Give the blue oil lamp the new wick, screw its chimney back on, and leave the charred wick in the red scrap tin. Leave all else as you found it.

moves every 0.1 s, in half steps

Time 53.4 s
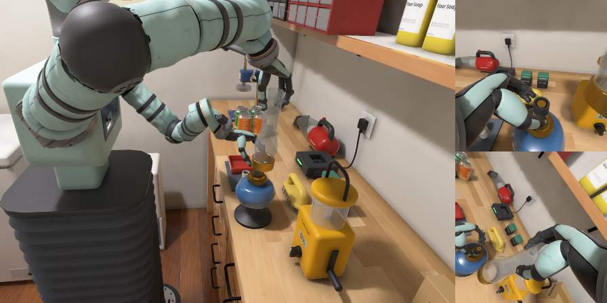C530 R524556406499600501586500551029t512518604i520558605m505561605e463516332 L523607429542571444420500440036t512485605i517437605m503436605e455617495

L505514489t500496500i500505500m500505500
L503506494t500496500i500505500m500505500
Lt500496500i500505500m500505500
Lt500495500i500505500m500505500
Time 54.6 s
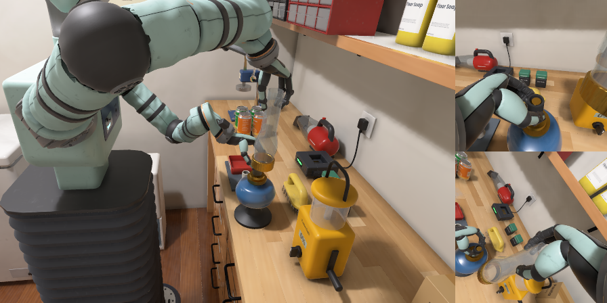C530 R524556406499600501586500551029t512518604i520558605m505561605e463516332 L523609428542571443420500440022t513479605i518445605m503444605e455616495

hold
hold
L496476504e508492497
L496454504e515486490
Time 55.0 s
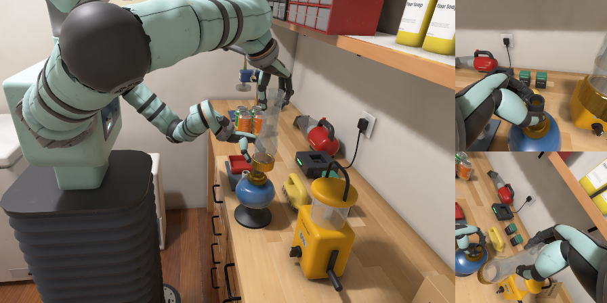C530 R524556406499600501586500551029t512518604i520558605m505561605e463516332 L523606428542571443420500440023t513479605i517444605m503444605e455616494

L497432506e517482478
L496420516e517482474
L492444551e508492517
L490478587t501494499i500504499e495508560
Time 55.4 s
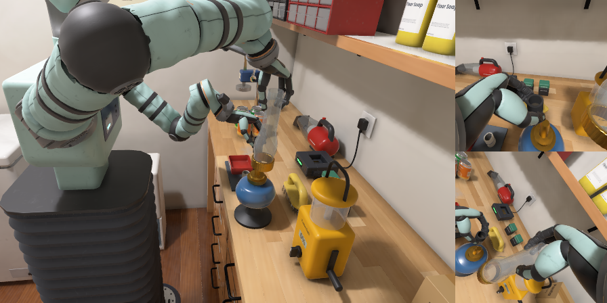C530 R524556406499600501586500551029t512518604i520558605m505561605e463516332 L522594435542571443420500440022t513479605i517444605m503444605e458613493

L488498605t501493499i500505499e479518576
L487512607500496500500t501492498m500503499e469522579
L488524603500494500500e460520580
L489534597500492500500e450520579
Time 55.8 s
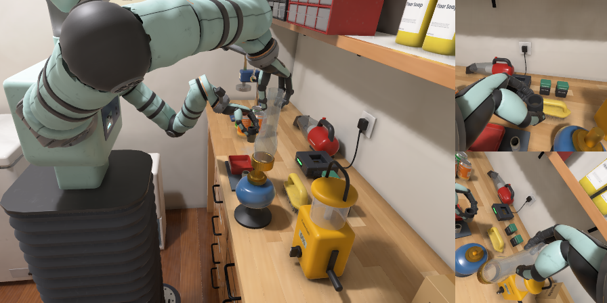C530 R524556406499600501586500551029t512518604i520558605m505561605e463516332 L520598458544570444422500438022t513478604i517444605m503444605e451617510

L489542593500490500500t500493498i500506498e442518578
L489548591500490500500e439516575
L489552589502490500500i500505499e435512571
L489552589502490500500e432508564
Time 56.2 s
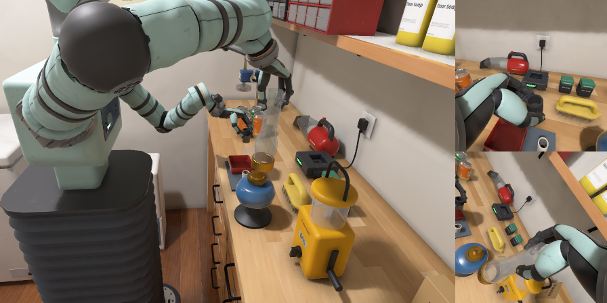C530 R524556406499600501586500551029t512518604i520558605m505561605e463516332 L518609478548571448427500432022t512479604i518445605m503444605e438621526

L488554587500488500500t501493499i500504499m500502500e429502558
L488560581500488500500t501492499i500505499
L492570564500492500500t501495499i500503499
Rt503518496m499489496 L495578544500494500500
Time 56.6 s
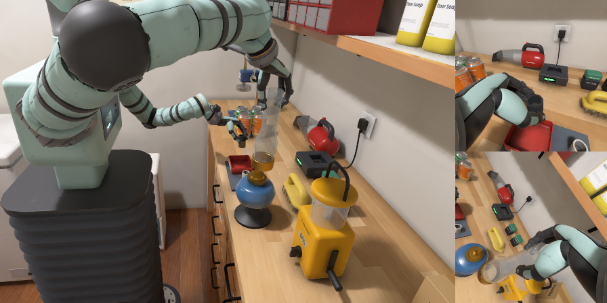C530 R524556406499600501586500551029t512518604i520558605m505561605e463516332 L516624494551571451431500427022t513479604i518444605m503444605e422621537

L496572520
L497558506e477506503
L498532500e490502503
hold
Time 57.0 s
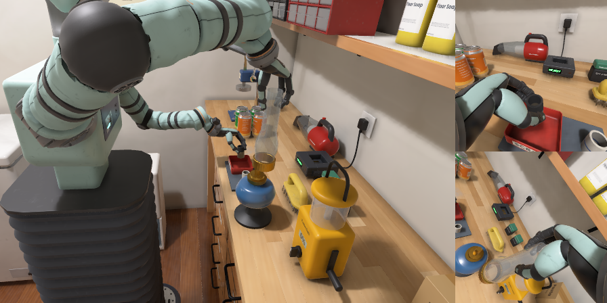C530 R524556406499600501586500551028t514518605i520558605m504560605e463516332 L516634496552571452432500427022t513479604i518445605m503444605e416623537

Rt500518495
hold
hold
hold
L498496498
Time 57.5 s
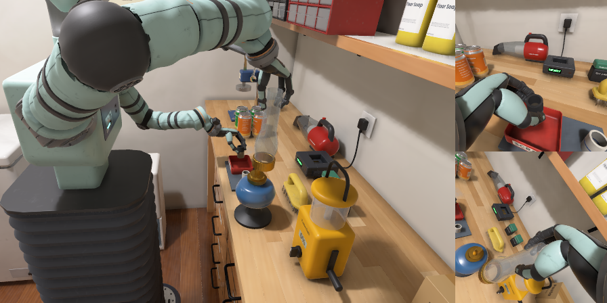C530 R524556406499600501586500551028t514518604i520558605m504560605e463516332 L516634496552571452432500427022t513479604i518445605m503444605e416623537

hold
Rt499518495 L498498498
hold
L498496500
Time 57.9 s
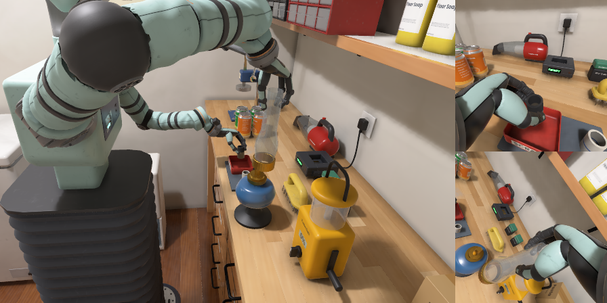C530 R524556406499600501586500551028t513518604i520558605m504560605e463516332 L516634495552571452432500427022t513479604i518445605m503444605e416623537

hold
L498506500
L500524502
L502534502
